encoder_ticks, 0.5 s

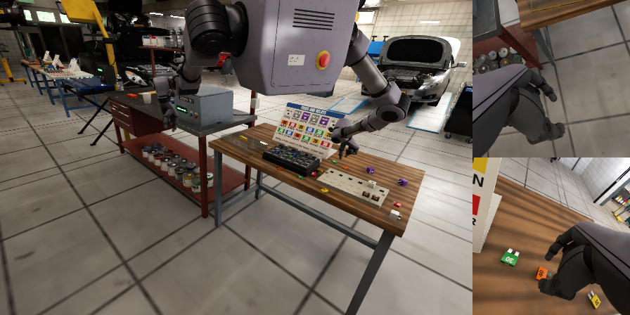R joints -35 44 86 3 -59 116, 191 -648 73, 4 2 -100, -7 -100 -2, 19, tips 15 23 124, 22 69 125, 5 43 74, -11 40 66, -27 38 59. L joints 55 -1 32 6 -90 -46, 598 259 217, -46 34 -82, -51 65 56, 24, tips 15 -20 124, 23 -73 125, 5 -44 74, -11 -40 66, -27 -38 59. Torso joints 664. Base. Camera -567 431 631, 80 -40 -46, -43 -90 4
1652,2547,3023,2079,1381,3371,19,15,23,124,22,69,125,5,43,74,-11,40,66,-27,38,59,2671,2032,2412,2115,1022,1529,24,15,-20,124,23,-73,125,5,-44,74,-11,-40,66,-27,-38,59,664,0,0,2048

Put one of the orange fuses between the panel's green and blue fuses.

1660,2544,2977,2078,1392,3363,19,14,23,124,22,69,125,5,43,74,-11,40,66,-27,38,58,2671,2032,2412,2115,1022,1529,24,14,-19,124,23,-73,125,5,-44,75,-11,-40,67,-27,-38,59,664,0,0,2048
